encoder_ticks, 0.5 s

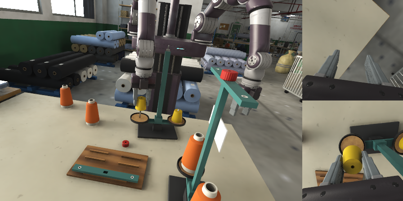R joints -15 49 28 77 1 26 -1, 479 -73 147, 0 0 -100, -27 96 0, 42. L joints 24 45 31 82 1 22 -1, 435 356 150, 0 -1 -100, -40 92 -1, 60. Torso joints 832. Base. Camera 1124 21 460, -91 -7 -42, -13 99 10
1874,2608,2367,2922,2055,2341,2041,42,2324,2560,2399,2982,2059,2300,2031,60,832,0,0,2048

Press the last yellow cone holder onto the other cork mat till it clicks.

1886,2655,2375,2892,2099,2313,1987,32,2324,2560,2399,2982,2059,2300,2031,60,832,0,0,2048
